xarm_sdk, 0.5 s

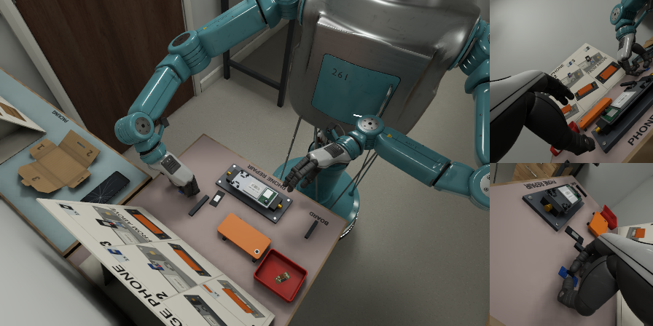R 545 -294 -5, 0 0 -100, 12 99 0, 4, tips 18 33 106, 18 60 107, 7 43 72. L 430 -22 80, 61 -30 -73, -66 32 -68, 72, tips 15 -3 124, 21 -90 125, 4 -90 126. Base. Camera 858 46 739, -52 -26 -81, -48 88 2
right.set_servo_cartesian([545.4, -294.5, -4.8, 179.8, 0.0, 173.1])
right.set_gripper_position(34)
right.move_thumb(17.7, 32.8, 105.7)
right.move_index(18.2, 60.1, 107.0)
right.move_middle(6.5, 43.3, 72.1)
left.set_servo_cartesian([430.2, -22.3, 80.2, -137.0, -0.1, -115.6])
left.set_gripper_position(640)
left.move_thumb(15.2, -3.1, 124.4)
left.move_index(21.1, -90.2, 125.4)
left.move_middle(4.0, -90.5, 125.5)
base.move(0.0, 0.0, 0.0)

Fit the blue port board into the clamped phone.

right.set_servo_cartesian([545.4, -295.3, 10.6, 179.9, 0.0, 173.1])
right.set_gripper_position(3)
right.move_thumb(17.6, 34.0, 104.9)
right.move_index(18.6, 56.4, 106.0)
right.move_middle(6.6, 43.3, 66.9)
left.set_servo_cartesian([430.3, -22.4, 80.3, -137.0, -0.1, -115.6])
left.set_gripper_position(641)
left.move_thumb(15.2, -3.2, 124.4)
left.move_index(21.0, -90.4, 125.4)
left.move_middle(4.0, -90.6, 125.5)
base.move(-0.1, -0.1, 0.0)
